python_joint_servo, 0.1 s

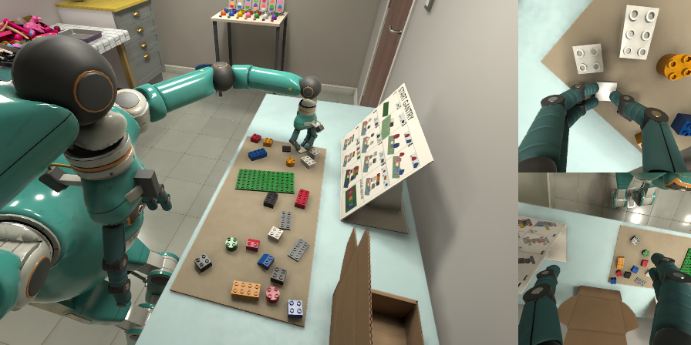R joints 12 131 65 111 -38 106 152, 311 -231 1117, 0 0 -100, 0 100 0, 126, tips 0 -75 146, 12 74 147, -12 74 147. L joints 103 73 -70 66 -86 89 -129, 621 400 829, 0 0 -100, -83 -56 0, 15, tips 0 16 144, 12 -16 146, -12 -16 146. Torso joints 352. Base. Camera 475 -449 1454, -1 74 -67, 100 3 2
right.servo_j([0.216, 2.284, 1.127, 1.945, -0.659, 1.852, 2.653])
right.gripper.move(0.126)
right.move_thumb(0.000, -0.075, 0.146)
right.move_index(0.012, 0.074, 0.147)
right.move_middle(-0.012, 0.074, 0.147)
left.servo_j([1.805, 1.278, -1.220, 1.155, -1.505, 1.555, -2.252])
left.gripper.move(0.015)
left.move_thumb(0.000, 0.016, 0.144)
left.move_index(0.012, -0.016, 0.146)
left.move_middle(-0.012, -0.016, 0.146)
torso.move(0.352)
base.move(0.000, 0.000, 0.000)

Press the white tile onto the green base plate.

left.servo_j([1.808, 1.280, -1.219, 1.155, -1.504, 1.558, -2.252])
left.gripper.move(0.000)
left.move_thumb(0.000, 0.012, 0.143)
left.move_index(0.012, -0.014, 0.145)
left.move_middle(-0.012, -0.013, 0.145)
